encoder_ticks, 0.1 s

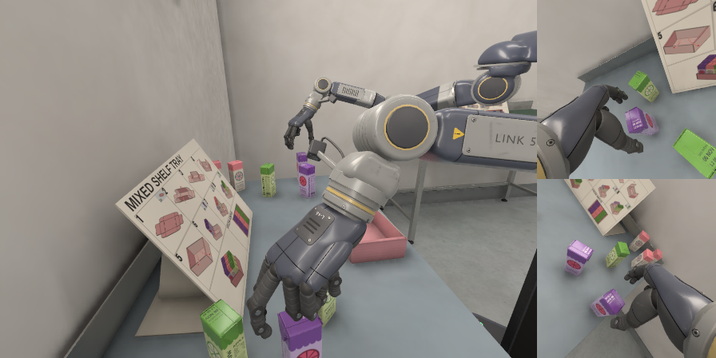R joints 48 78 -51 47 75 -77 -36, 644 -414 1040, 0 0 -100, 90 43 0, 82, tips 15 -1 125, 24 95 125, 6 96 125, -10 40 66, -21 39 60. L joints 24 82 -58 32 41 -67 30, 749 342 1023, -1 0 -100, -91 -41 1, 91, tips 15 6 124, 24 -100 125, 6 -100 125, -10 -40 66, -21 -39 59. Torso joints 602. Base. Camera 774 585 1293, 1 -93 -37, -100 2 -7
2593,2933,1465,2581,2901,1172,1636,82,15,-1,125,24,95,125,6,96,125,-10,40,66,-21,39,60,2320,2983,1393,2417,2510,1284,2384,91,15,6,124,24,-100,125,6,-100,125,-10,-40,66,-21,-39,59,602,0,0,2048

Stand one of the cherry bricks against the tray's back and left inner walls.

2593,2933,1465,2580,2901,1172,1635,82,15,-2,124,24,95,125,6,96,125,-10,40,66,-21,39,60,2333,2962,1404,2424,2530,1316,2317,91,15,6,124,24,-100,125,6,-100,125,-10,-40,65,-21,-39,59,602,0,0,2048
